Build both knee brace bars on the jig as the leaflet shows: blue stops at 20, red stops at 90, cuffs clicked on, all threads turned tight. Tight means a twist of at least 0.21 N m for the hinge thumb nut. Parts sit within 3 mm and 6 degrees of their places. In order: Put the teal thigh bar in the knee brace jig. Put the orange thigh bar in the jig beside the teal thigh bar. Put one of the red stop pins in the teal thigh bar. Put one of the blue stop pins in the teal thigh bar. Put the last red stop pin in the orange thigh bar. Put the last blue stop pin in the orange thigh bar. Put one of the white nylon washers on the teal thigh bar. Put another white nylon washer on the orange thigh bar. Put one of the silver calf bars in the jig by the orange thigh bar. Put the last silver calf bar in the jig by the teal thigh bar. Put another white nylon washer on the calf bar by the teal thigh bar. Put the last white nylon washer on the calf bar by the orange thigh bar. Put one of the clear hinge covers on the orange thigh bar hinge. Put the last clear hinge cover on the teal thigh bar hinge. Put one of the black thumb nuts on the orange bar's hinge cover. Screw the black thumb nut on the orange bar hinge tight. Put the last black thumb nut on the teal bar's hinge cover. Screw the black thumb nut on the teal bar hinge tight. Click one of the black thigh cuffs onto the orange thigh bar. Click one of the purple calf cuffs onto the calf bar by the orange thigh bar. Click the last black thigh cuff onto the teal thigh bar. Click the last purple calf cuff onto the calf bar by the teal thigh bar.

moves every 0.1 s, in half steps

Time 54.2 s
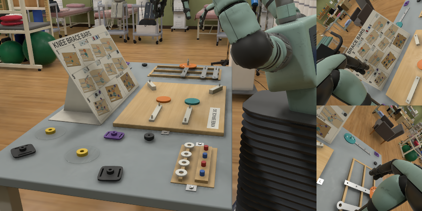C522 R560541583500600500418500558081t513490603i518589604m503590605e616494635 L515519478500600500582500442081t513510603i518411604m503410605e559533428

R504498501 L504496501
Lm500501500
Li498500500m500516499
Li496500500m500537488
Li496500500m501548468
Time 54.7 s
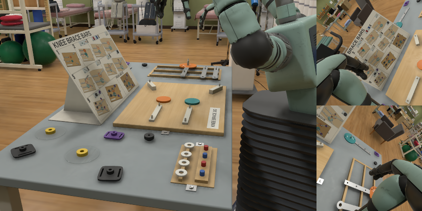C522 R560541583500600500418500558081t513490603i518589604m503590605e616494635 L515519478500600500582500442074t513510603i515411604m503436600e559533428

Li497500500m502538463
Lm502518471
hold
Lm500502494
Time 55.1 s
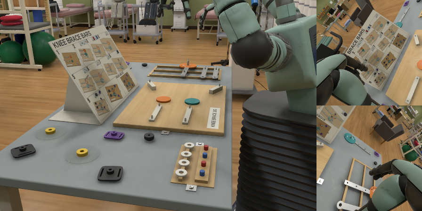C522 R560541583500600500418500558081t513490603i518589604m503590605e616494635 L515519478500600500582500442061t513510603i513411604m505463566e559533428

Lm500500496
hold
L501500502
L497506505502500499500
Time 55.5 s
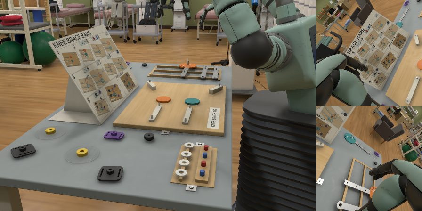C522 R560541583500600500418500558081t513490603i518589604m503590605e616494635 L514520479500600500582500442061t513511603i513411604m505463563e559533428

R502496501 L493510511503500497500e489510503
L490514514503498497500e484512506
L487520519503498495500e481514507
L483526524506498493500e479518509
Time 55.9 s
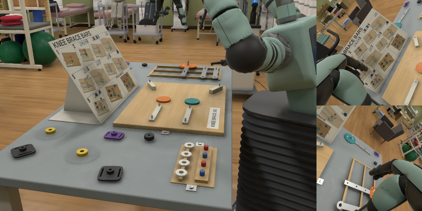C522 R560541583500600500418500558081t513490603i518589604m503590605e616494635 L511525482505600503582498443061t513511603i513411604m505463563e556536429

L482528530506498493500e477518510
L479532538504500493500e471516515
L478534544504500493500e469520516
L479536548504500493500e468520518
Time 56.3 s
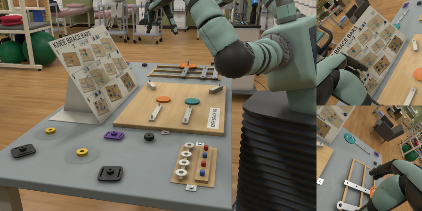C522 R560541583500600500418500558081t513490603i518589604m503590605e616494635 L507532490510599506582495444061t513511603i513411604m505463563e550540432

L479538554503500495500e468518520
L480538561503500495500e465516524
L481538563503502495500e464514526
L482536566e466506528
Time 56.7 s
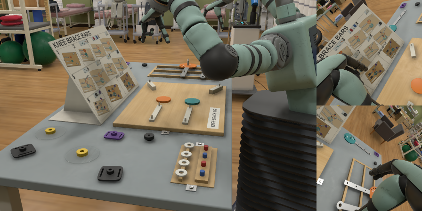C522 R560541583500600500418500558081t513490603i518589604m503590605e616494635 L501542505516598508582492443061t513511603i513411604m505463563e542543437

L486536569500502500500e465504530
L490534570e467500530
L490532568499502502500e469498529
L493530564499502504500e468496533
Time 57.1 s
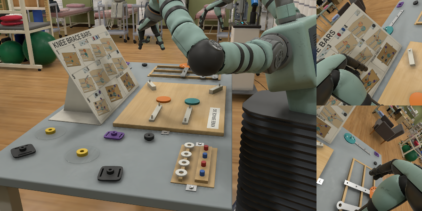C522 R560541584500600500418500558081t513490603i518589604m503590605e616494635 L497551520516599506581490442061t513511603i513411604m505463563e535542444

L494526561499500504500e474492528
L496524555498500506500e475488531
L495524548498502508500e479492525
L497520543498502508500e483484524
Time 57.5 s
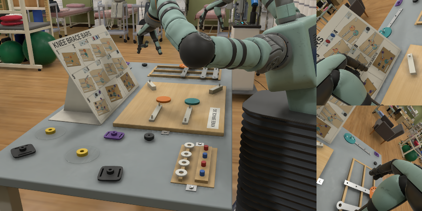C522 R560541584500600500418500558081t513490603i518589604m503590605e616494635 L496556531512599503581492442061t513511603i513411604m505463563e530538450

L498518537498500508500e486484521
L496516532500500508500e489486518
L495514526500500508500e491484516
L499512520500500508500e494484513
